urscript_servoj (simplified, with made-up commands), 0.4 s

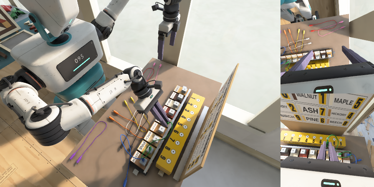R joints 104 9 -101 92 64 -80 -89, 577 12 194, 63 -4 -78, -5 -100 1, 12. L joints -22 127 36 102 124 -90 31, 406 345 293, 0 0 -100, 0 100 0, 128. Torso joints 341. Base. Camera 655 -271 788, -35 49 -80, 84 53 -4
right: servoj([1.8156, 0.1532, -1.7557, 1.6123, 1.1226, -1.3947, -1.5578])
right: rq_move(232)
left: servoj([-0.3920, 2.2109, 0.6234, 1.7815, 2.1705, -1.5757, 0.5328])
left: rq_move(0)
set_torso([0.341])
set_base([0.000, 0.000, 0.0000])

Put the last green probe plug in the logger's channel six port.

right: servoj([1.6972, 0.1286, -1.9305, 1.5709, 0.6111, -1.1212, -1.4348])
right: rq_move(255)
